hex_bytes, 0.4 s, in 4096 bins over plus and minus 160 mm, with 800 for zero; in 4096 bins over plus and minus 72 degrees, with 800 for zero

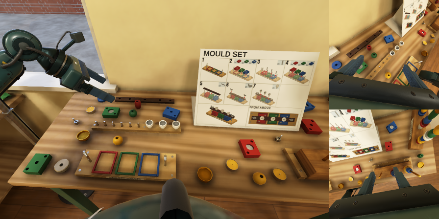R 542 200 284, 2 97 25, 100 0 -5, 51. L -189 294 398, 58 76 28, 48 -4 -88, 110. Base. Camera 501, 0 70 72, 100 0 0

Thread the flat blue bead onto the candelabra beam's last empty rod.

80080080080080080088371A5C883898674061F000800800800
